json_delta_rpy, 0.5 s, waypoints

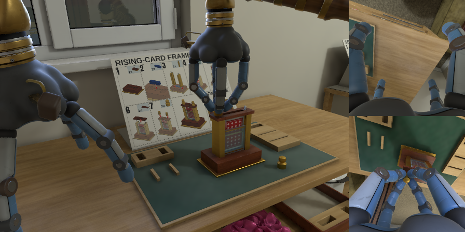R 616 -238 928, 0 0 -100, -58 -81 0, 12, tips 0 -16 178, 16 -1 178, 0 15 178, -16 0 178. L 546 144 906, 1 -10 -100, -83 56 -7, 195, tips 0 110 179, 110 0 179, 0 -110 179, -110 0 179. Base. Camera 154 155 1127, 81 -47 -35, -52 -85 -5

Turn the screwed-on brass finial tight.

{"right": {"position": {"x": 0.5, "y": -0.2, "z": 0.1}, "rotation": {"roll": 0.0, "pitch": -0.1, "yaw": 30.5}, "grip": 0.08, "thumb": {"thumb_x": 0.0, "thumb_y": -1.0, "thumb_z": 0.0}, "index": {"index_x": 1.0, "index_y": 0.2, "index_z": 0.0}, "middle": {"middle_x": 0.2, "middle_y": 2.4, "middle_z": 0.2}, "ring": {"ring_x": -1.4, "ring_y": -0.1, "ring_z": 0.1}}, "left": {"position": {"x": 0.0, "y": -0.1, "z": 0.3}, "rotation": {"roll": 0.1, "pitch": -0.1, "yaw": -0.9}}, "base": {"forward": 0.3, "left": 0.0, "turn_left": 0.0}}
